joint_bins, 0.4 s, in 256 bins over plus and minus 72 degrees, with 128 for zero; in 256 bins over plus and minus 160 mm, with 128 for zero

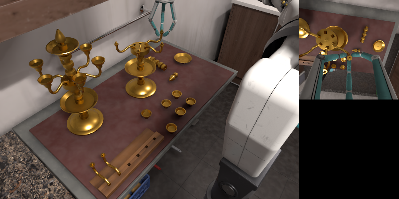R joints 84 57 -76 104 88 -98 154, 581 -326 301, 3 1 -100, -31 -95 -2, 18, tips 0 -16 199, 14 8 199, -12 7 198. Torso joints 533. Base. Camera -21 364 791, 50 -51 -70, -71 -70 1

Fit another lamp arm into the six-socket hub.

128 128 128 128 128 128 128 45 128 126 129 130 129 129 126 129 129 128 128 128 128
